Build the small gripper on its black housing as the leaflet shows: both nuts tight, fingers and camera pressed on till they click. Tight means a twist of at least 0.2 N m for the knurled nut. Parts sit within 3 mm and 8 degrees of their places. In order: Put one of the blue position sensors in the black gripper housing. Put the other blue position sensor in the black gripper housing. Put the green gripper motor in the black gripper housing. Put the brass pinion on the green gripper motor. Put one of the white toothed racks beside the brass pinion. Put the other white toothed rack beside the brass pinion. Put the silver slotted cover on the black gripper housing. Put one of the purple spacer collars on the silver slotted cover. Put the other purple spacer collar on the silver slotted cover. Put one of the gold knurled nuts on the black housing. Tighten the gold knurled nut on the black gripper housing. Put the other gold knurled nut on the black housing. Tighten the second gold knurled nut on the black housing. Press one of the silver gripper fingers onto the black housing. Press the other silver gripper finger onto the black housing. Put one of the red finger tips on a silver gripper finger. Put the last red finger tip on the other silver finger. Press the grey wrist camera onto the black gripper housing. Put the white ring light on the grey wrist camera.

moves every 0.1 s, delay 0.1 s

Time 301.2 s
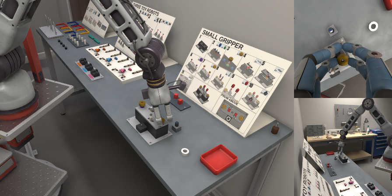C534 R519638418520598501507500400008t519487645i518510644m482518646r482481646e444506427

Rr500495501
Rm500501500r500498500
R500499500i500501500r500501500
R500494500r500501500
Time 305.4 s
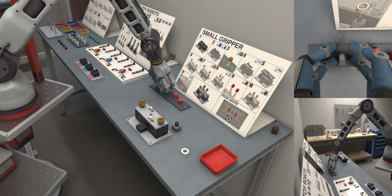C534 R525650491529594519556500417023t519480647i518520646m482520647r482480647e452516461

Rt500506500i500495500m500495500r500505500
Rt500506500i500495500m500495500r500505500
Rt500506500i500495500m500495500r500505500
Rt500506500i500495500m500498500r500500499
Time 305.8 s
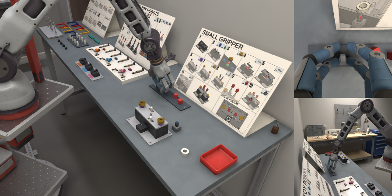C534 R525650491529594519556500417009t519488647i518514647m482514647r482485647e452516461

Rt500506499i500495500m500500499r500500499
Ri500495500m500500499
Rt500503500i500495500
R500498500t499500500i500497500
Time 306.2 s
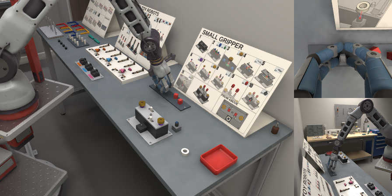C534 R525650491529594519556500417000t519494646i518509647m482515647r482484647e452516461

R500494500t500504498i500494497m500493498r500507498
R500490500t500509495i500486493m500485494r500515494
R500488500t500515492i500479488m500478490r500522490
R500487500t500515492i500479488m500478489r500522490
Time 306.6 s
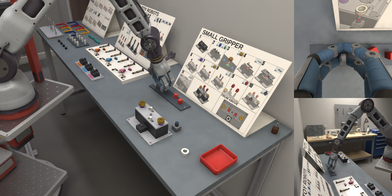C534 R525647491529594519556500417000t518495646i518507646m482513646r482486646e451514461

R500487499
R500489499r500521490
R500494500
hold
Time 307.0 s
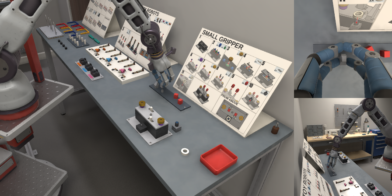C534 R525643490529594519556500417000t518496646i518506646m482512646r482486646e448512460

hold
hold
R498493494
R496487485
R491484468
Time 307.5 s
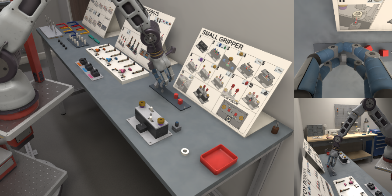C534 R524641489529594519556500417000t518496646i518506646m482512646r482486646e447511459

R487487453500500501500
R484488441
R484489438499500501500
R483488436
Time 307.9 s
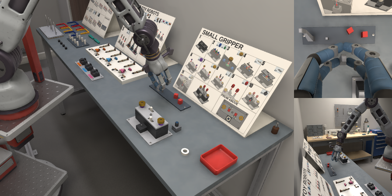C534 R519636469528594519555500417000t518496646i518506646m482512646r482486646e442505450

R483488436499500501500
R483488436
R483488437499500501500
R483489439
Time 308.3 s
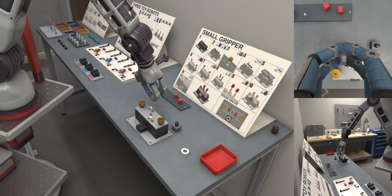C534 R512630443527594518556500417000t518496646i518506646m482512646r482486646e435499437

R485492444
R490502462499500501500
R495511480
R499512494
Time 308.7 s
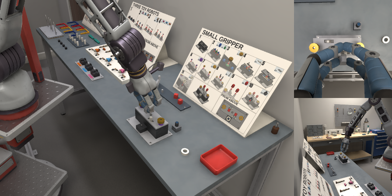C534 R507629424527595518556500417000t518496646i518506646m482512646r482486646e430497427

hold
hold
hold
R506503504499500497500
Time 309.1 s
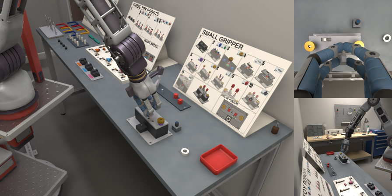C534 R507631423526595517556500417000t518496646i518506646m482512646r482486646e432498426

R511507506499501494500
R510510505499501495500
R505510502500501497500
hold
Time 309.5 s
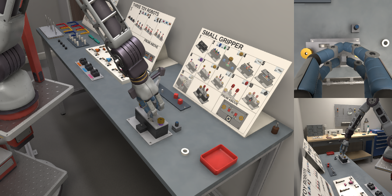C534 R510634425532594516555496416000t518496646i518506646m482512646r482486646e434499427

R500503500
hold
hold
R500504500
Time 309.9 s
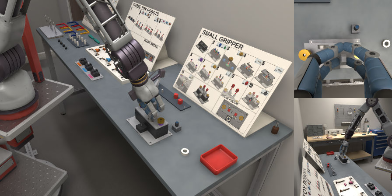C534 R511635425532593516555496416000t518496646i518506646m482512646r482486646e435500427

R500509500
R500511500
R500509500
R500507500
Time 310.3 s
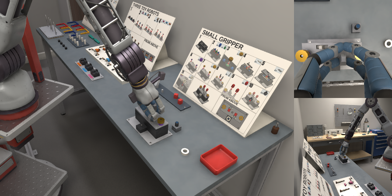C534 R510638425532593516554496416000t518496646i518506646m482512645r482486645e437501426

hold
Rm500479491
hold
hold
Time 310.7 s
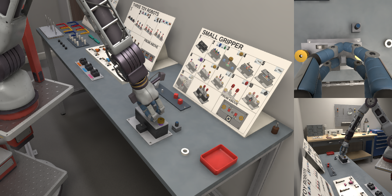C534 R510638425532593516554495416000t518496646i518506646m482512645r482486645e437502426

R500503501
R500500501
R500499501
R500497500
hold
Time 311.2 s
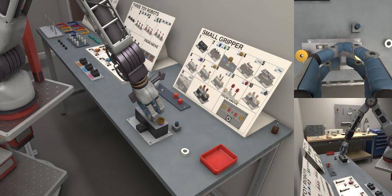C534 R510638425532593516554495416000t518496646i518506646m482512646r482486645e437501426

Rm500479490
hold
hold
R500500500t500511493i500483490m500481491r500519491
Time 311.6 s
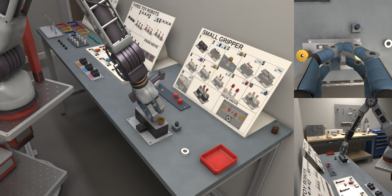C534 R510637425532593516554496416000t518496646i518506646m482512646r482486646e436501426

R500501500t500501497i500495496m500492496r500510496
Rt500489500i500509500m500503500r500498500
Rt500485502i500514502m500508501r500494501
Ri500513502m500508501r500494501
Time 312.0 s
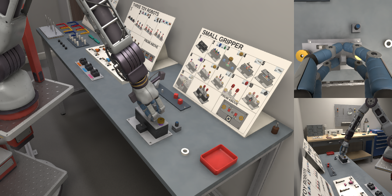C534 R510637425532593516554496416004t518490645i518509645m482514646r482484646e436501426

hold
Rt500498500m500502500
hold
R500499500r500501500
R500493500r500501500
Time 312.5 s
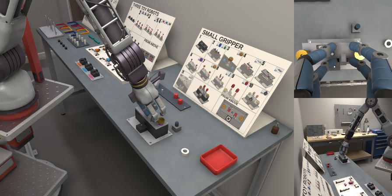C534 R510637425532593516554496416024t518480647i518520647m482521647r482480647e436501426

R500485500
R500480500
R500481500
R500489500
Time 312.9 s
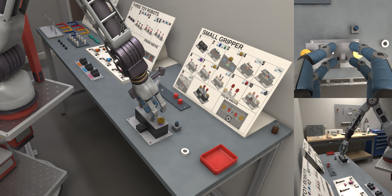C534 R510632425532593516554496416024t518480647i518520647m482520646r482480646e433499427

hold
R500500500r500499500
hold
R500498500t500498500i500501500m500501500r500498500
R500490500
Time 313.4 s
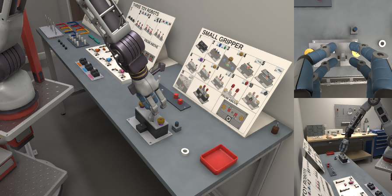C534 R510630425532593516554496416024t518480647i518520647m482520646r482480647e431498427

R500480503i500501500
R502469515499500501500
R504465530499500502500
R506475547498500503500
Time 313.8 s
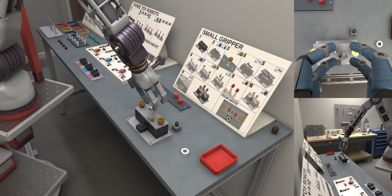C534 R511622427532593516554496416027t518478647i518521647m482521647r482479647e426495429

R507489558498500504500
R508499566499500505500
R508500566499500505500
R508501567499500505500
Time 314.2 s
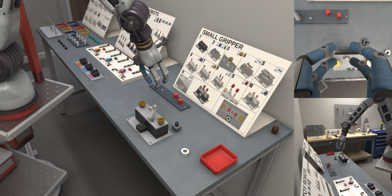C534 R513616449527595514555496416027t518478647i518521647m482521647r482479647e424494439

R508500567499500504500
R508501566499500504500
R507501566499500505500
R508504565499500505500
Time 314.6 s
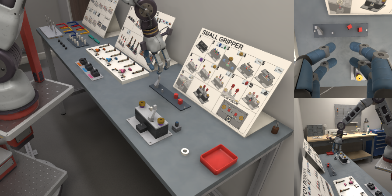C534 R516616477521597511555498417027t518478647i518521647m482521647r482479647e430497451

R507508561499500504500
R506521546499500503500
R504533529
R502541513
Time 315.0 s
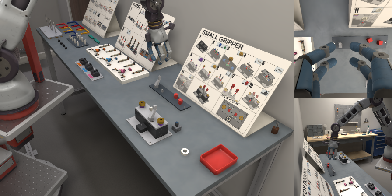C534 R519620501515598509555499417027t518478647i518521647m482521647r482479647e437504463

R500539505
R500533500
R500526499
R500515499
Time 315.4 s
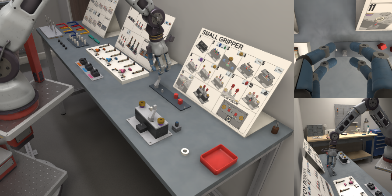C534 R519636504515598509555500417027t518478647i518521647m482521647r482479647e445511468

R500506500
hold
hold
R498505496500500501500
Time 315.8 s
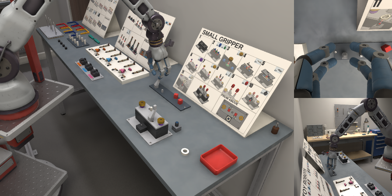C534 R519639504515598509555500417027t518478647i518521647m482521647r482479647e446513469

R496511493
R496518493
R498521497
R499522499
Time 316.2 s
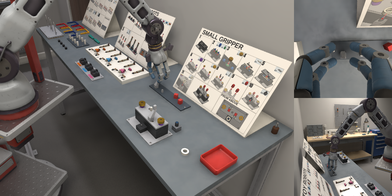C534 R518644502514599509555500417027t518478647i518521647m482521647r482479647e448514469

R500518500
R500511500
hold
R500500500
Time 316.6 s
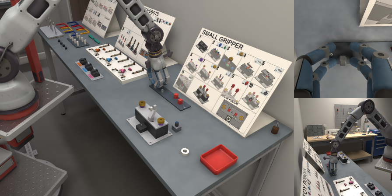C534 R518651502514599509555500417027t518478647i518521647m482521647r482479647e451518470

hold
Rt500502500i500498500m500498500r500502500
Rt500505500i500495500m500495500r500505500
Rt500505500i500495500
Rt500505500i500495500m500495500r500505500
Rt500505500i500495500m500495500r500505500
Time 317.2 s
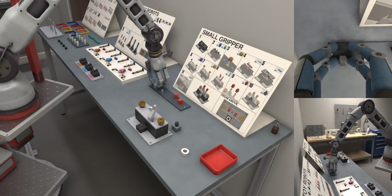C534 R518651502514599509555500417018t518483647i518517647m482517647r482483647e451518470

Rt500505500i500495500m500495500r500505500
Rt500505500i500495500m500495500r500505500
Rt500505500i500495500m500500499r500500499
Rt500505500i500495500m500500499r500500499
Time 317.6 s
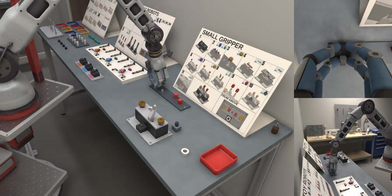C534 R518651502514599509555500417006t518489647i518511647m482514647r482485647e451518470

Rt500505500i500495500
Rt500501500i500499500m500498500r500502500
Rt500503498i500494497m500492498r500508498
Rt500508495i500486493m500484494r500516494
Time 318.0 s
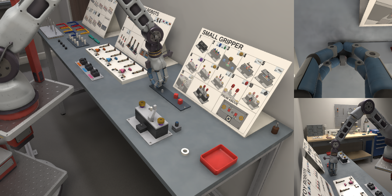C534 R518651502514599509555500417000t518493647i518508647m482515647r482485647e451518470

R500496500t500514492i500479488m500477489r500523489
R500492500r500523489
R500489500m500478489
R500488500
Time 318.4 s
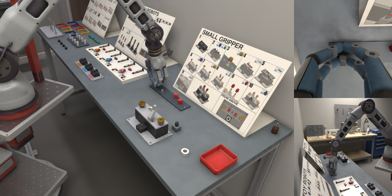C534 R518649502514599509555500417000t518495645i518505645m482513646r482487646e450517470

R500487500
R500487500
R500491500
hold
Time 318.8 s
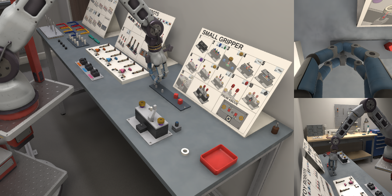C534 R518644502514599509555500417000t518495645i518505645m482513646r482487646e448515469

hold
hold
R499498496500492500500
R498496490500482500500
R496494482501470500500
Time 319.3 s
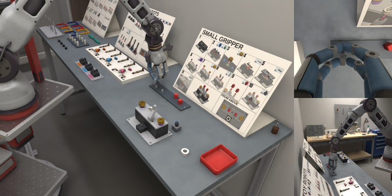C534 R518643501514599510558500419000t518495645i518505645m482513646r482487646e447514468

R494493477501462500500
R492491473500456500500
R492491472500454500500
R491491470500453500500
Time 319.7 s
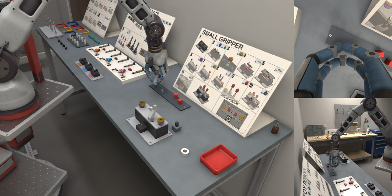C534 R515640493508598516590500456000t518495645i518505645m482513646r482487646e447511461

R491491468500453500500
R491491467500453500500
R492491467500453500500
R492491467500453500500
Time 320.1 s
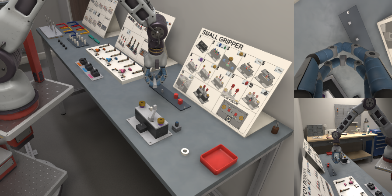C534 R511636480497598517598500520000t518495645i518505645m482513646r482487646e446509454

R492491466500453500500
R493491464500453500500
R494490464499453500500
R495491463499453500500
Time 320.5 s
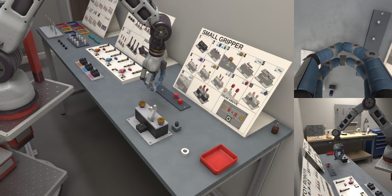C534 R508633466487598512565499576000t518495645i518505645m482513646r482487646e446508448

R495491463500453501500
R496491463500454501500
R497491463499454500500
R498492464499454500500
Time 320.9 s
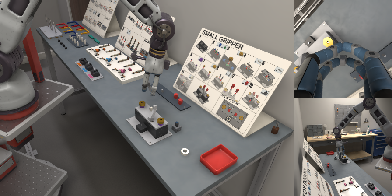C534 R506629450482598502505499600000t518495645i518505645m482513646r482487646e444506443

R498495466500457500500
R499504476500470500500
R500511487499484500500
R500511496499493500500
